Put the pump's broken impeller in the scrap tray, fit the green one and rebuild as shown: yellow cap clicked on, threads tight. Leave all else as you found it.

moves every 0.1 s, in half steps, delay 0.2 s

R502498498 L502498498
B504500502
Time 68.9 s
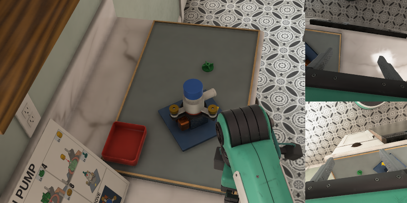C551 R585681451500600500469500405110e647666508 L525696347500600499469499405110e546662259

B513501509
B524502517
L494504499 B535503524
B543504529
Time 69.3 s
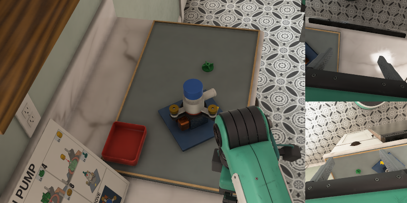C551 R578681450499600500472500404110e637666508 L521695344500600499472499404110e543662257

B547505532
B548505532
B545505530
B538504526
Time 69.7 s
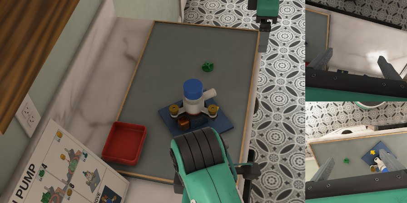C551 R548682444500600500481500402110e603666508 L501696334501600499481499402110e533662249

B528503520
B517501512
hold
hold
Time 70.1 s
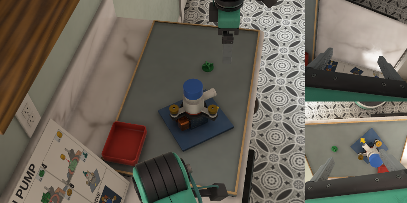C551 R530681439500600500487500401110e582666506 L490696326501600500487500401110e527662243

R506498502
hold
hold
hold
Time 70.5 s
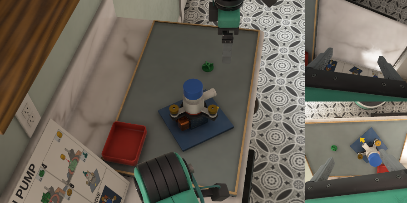C551 R531681439500600500487500401110e581666506 L491695326500600499487499401110e527662243

hold
hold
hold
hold
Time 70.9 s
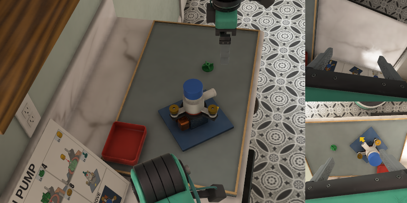C551 R531681439500600500487500401110e581666506 L490696326500600499487499401110e527662243

R496502498500528500460e504476504
R494506498500558500460e516452508 Le498502502
R492506500500582500460e522434510
R490508500500598500460e514446504
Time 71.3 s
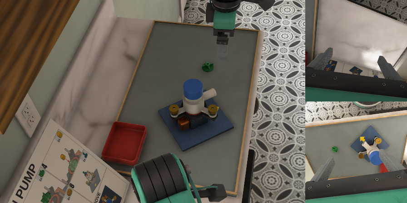C551 R529682439500600500459500409076e583661507 L490696326500600499487499401110e527662243

R488510500500604500462e504474500
R486512498500606500500e496494498
R486510498500606502500e494496496
R486510498500604502500
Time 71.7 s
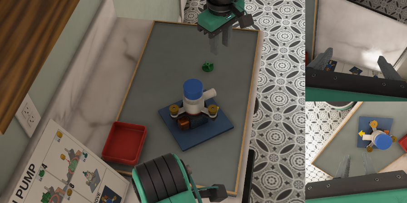C551 R527685439501600500410501455031e585654507 L490696326500600499487499401110e527662243

R488510500500606500500
R488510500500606500500
R488512500500606500500
R488512498502604500500e492496496
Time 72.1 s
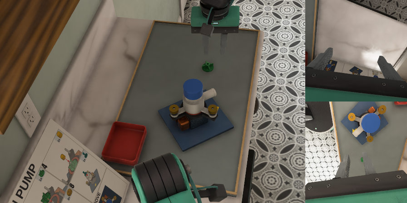C551 R523687440500600500406500533031e584654507 L490696326500600499487499401110e527662243

R488512498502604500500e490494494
R486510498500606500500e492492494
R488510500500606500500
R488508500502606500500
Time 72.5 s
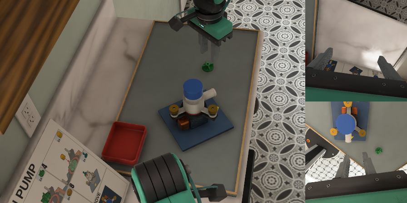C551 R520691440501600500467501594031e583653506 L490696326500600499487499401110e527662243

R488510498502606502500
R486512498500606502500
R488512500500604500500
R488510500500604500500e492492494
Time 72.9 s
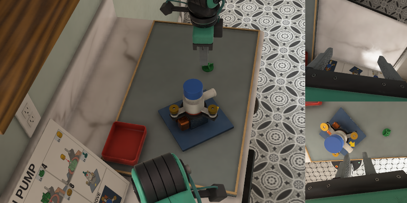C551 R517693440500600500535500594031e581653505 L490696326500600499487499401110e527662243

R488510500502606500500
R486510500502606500500
R488510498500602500500
R490510498500596500500
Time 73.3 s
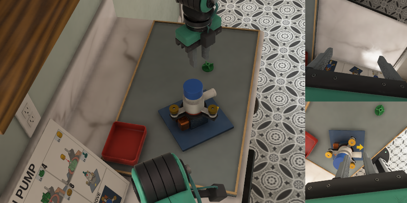C551 R513696440500600500595500532031e580652504 L490696326500600499487499401110e527662243

R492506500500574500500
R496504500500546500500
R500500498500524500500
hold
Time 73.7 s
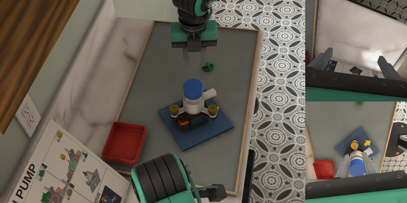C551 R511698440500600500599500487031e579652504 L490696326500600499487499401110e527662243

R502498500
R502498500
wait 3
R504496498
hold
hold
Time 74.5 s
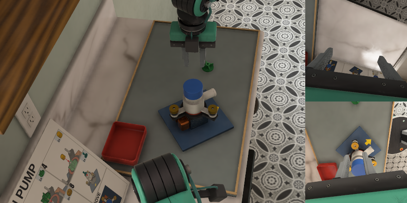C551 R511697440500600500599500483031e579652504 L490696326500600499487499401110e527662243

hold
R500512498500524500500e496498498
R496532500500546500500
R496556500502538500500
R500574500502518500500
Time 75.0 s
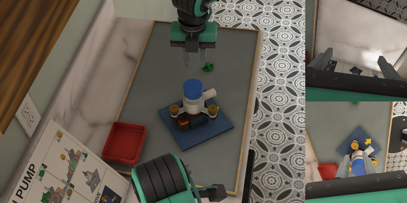C551 R511701440500600500594500467031e579652504 L490696326500600499487499401110e527661243

R502572500500506502500
R502560500
R504540500
R504526498500500500500
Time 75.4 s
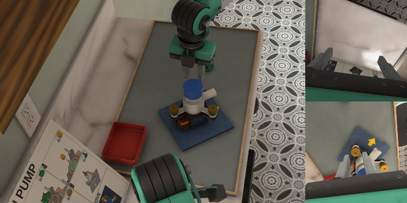C551 R510714440500600500591500459031e578658504 L490696326500600499487499401110e527662243

R502512498
R500504498500500500469
hold
hold
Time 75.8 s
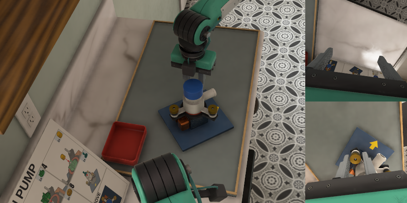C551 R510720440500600500591500459031e578660504 L490696326500600499487499401110e527662243

hold
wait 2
R504498498500452500500e498494498
R504498498500404500500
R504498498500386500500
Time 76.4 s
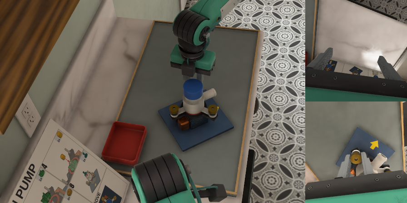C551 R510720440500600500596500472025e578659504 L490696326500600499487499401110e527662243

R504498498498384500500
R502498498498386500500e498500500
R502498498500386500500
R502498498500386500500
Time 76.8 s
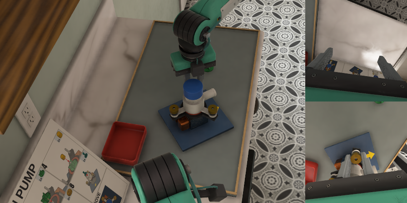C551 R510720440500600500589500545025e578660504 L490696326500600499487499401110e527662243

R502498498498386500500
R502498498498384500500e498496498
R502498498498384500500
R502498498498386500500
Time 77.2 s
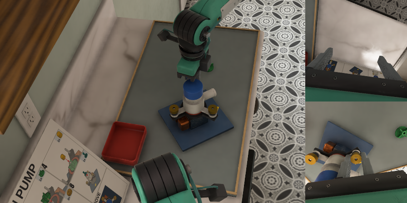C551 R510720441500600500525500597025e578660504 L490696326500600499487499401110e527662243

R502498496498386500500
R502498496498386500500e496500498
R502498496498386500500
R502498496498386500500
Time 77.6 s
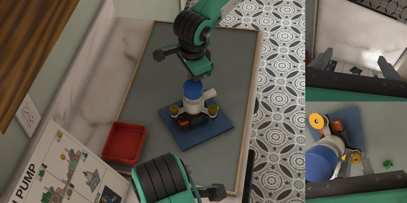C551 R510720441500600501442499582025e578660504 L490696326500600499487499401110e527662243

R502498496498386498500
R502498496498384498500e494500496
R504498496498386498500
R504498496498386498500
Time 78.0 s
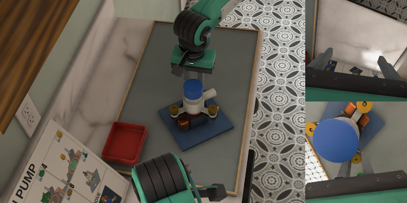C551 R510720441500600501400500510025e578660504 L490696326500600499487499401110e527661243

R504498496498384498500
R504498496498386498500e494500496 Le500502502
R504498496500386500500
R504498496500386500500
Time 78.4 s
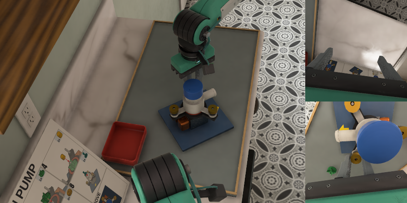C551 R510720441500600500428500431025e578660504 L490696326500600499487499401110e527661243

R504498496500384500500
R504498496500384500500e494498496
R504498498500394500500
R504498498500434500500
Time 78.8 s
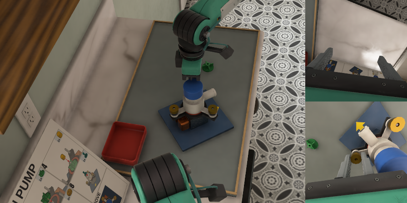C551 R510720441500600500516500401025e578661504 L490696326500600499487499401110e527661243

R504498498500476498500
hold
hold
R504498498500500500510
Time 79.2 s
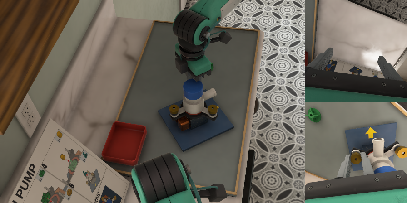C551 R510720440500600500545501411025e578661504 L490696326500600499487499401110e527661243

R504498498500500500505
hold
hold
hold
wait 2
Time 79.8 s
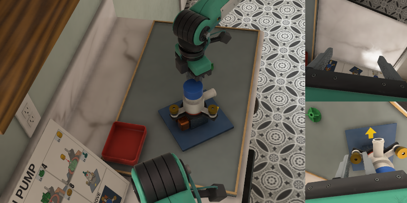C551 R510720440500600500545500411033e578661504 L490696326500600499487499401110e527661243

R502498500
R502498500500510500500
R502498500500550500500
R502498500500594500500
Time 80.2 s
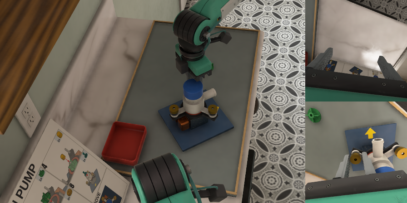C551 R510720440500600500542500409030e578661504 L490696326500600499487499401110e527661243

R502498498500616500500e496496498 Le500502502
R502498498500620500500
R502496500500620500500
R502498500500618500500
